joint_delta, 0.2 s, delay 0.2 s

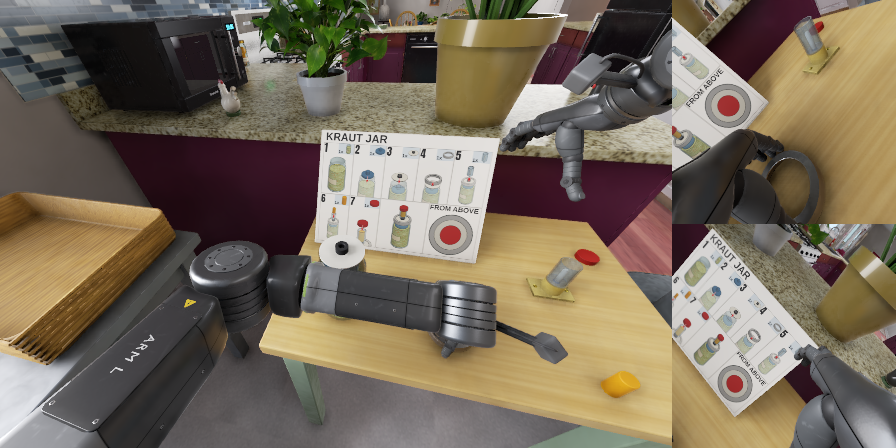R joints 121 49 -82 84 -96 78 -155, 634 -263 278, -1 0 -100, 98 21 -1, 96, tips 16 -37 106, 21 130 107, 4 130 108, -12 131 105, -31 125 84. L joints 92 -3 -92 91 42 -78 75, 491 -170 17, 0 0 -100, -92 39 0, 96, tips 15 12 123, 21 -106 124, 4 -106 125, -13 -107 122, -28 -104 102. Torso joints 131. Base. Camera 210 11 510, 75 12 -65, 13 -99 -3

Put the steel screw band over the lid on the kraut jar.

Rt500500500i500500500m500500500r500500500l500500500 L500500500500500500500496t500493501i500508501m500507500r500508500l500505503
